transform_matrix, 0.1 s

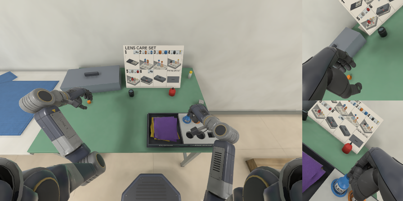R 455 -214 927, 36 15 -92, 91 18 38, 0, tips 21 44 80, 17 47 124, 6 43 74, -10 40 66, -23 38 60. L 481 341 1004, 14 -2 -99, -98 17 -14, 40, tips 15 -19 124, 21 -74 125, 4 -74 125, -12 -75 122, -28 -77 109. Base. Head 0 52. Camera 102 4 1499, 62 0 -78, 0 -100 0
right matrix: -0.223 0.907 0.357 0.455 0.972 0.180 0.150 -0.214 0.072 0.380 -0.922 0.927; gripper: 0.000; thumb: 0.021 0.044 0.080; index: 0.017 0.047 0.124; middle: 0.006 0.043 0.074; ring: -0.010 0.040 0.066; little: -0.023 0.038 0.060
left matrix: -0.172 -0.975 0.140 0.481 -0.985 0.171 -0.024 0.341 -0.001 -0.142 -0.990 1.004; gripper: 0.040; thumb: 0.015 -0.019 0.124; index: 0.021 -0.074 0.125; middle: 0.004 -0.074 0.125; ring: -0.012 -0.075 0.122; little: -0.028 -0.077 0.109
base: 0.000 0.000 0.000
head: 0.000 0.900

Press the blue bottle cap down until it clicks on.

right matrix: -0.223 0.926 0.305 0.451 0.972 0.185 0.148 -0.214 0.080 0.329 -0.941 0.907; index: 0.020 0.034 0.118; middle: 0.006 0.043 0.075; ring: -0.010 0.040 0.067; little: -0.022 0.038 0.060
left matrix: -0.172 -0.976 0.136 0.483 -0.985 0.171 -0.022 0.339 -0.001 -0.138 -0.990 1.003; gripper: 0.039; thumb: 0.015 -0.020 0.124; ring: -0.012 -0.076 0.122; little: -0.028 -0.078 0.109
base: 0.000 0.000 -0.001
head: 0.002 0.898
